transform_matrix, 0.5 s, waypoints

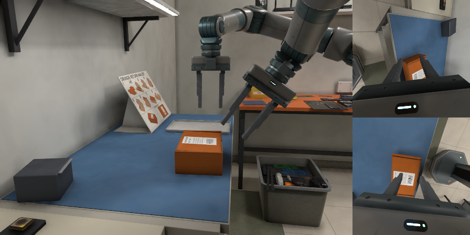R 624 -32 191, 0 0 -100, -100 -4 0, 60. L 541 190 169, 57 0 -82, 82 4 57, 60. Base. Camera 562 947 374, 18 -96 -23, -98 -18 -2
right matrix: 0.043 -0.999 0.005 0.624 -0.999 -0.043 0.003 -0.032 -0.003 -0.005 -1.000 0.191; gripper: 0.060
left matrix: -0.033 0.818 0.574 0.541 0.999 0.040 0.001 0.190 -0.022 0.573 -0.819 0.169; gripper: 0.060
base: 0.000 0.000 0.000

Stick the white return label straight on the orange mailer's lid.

done
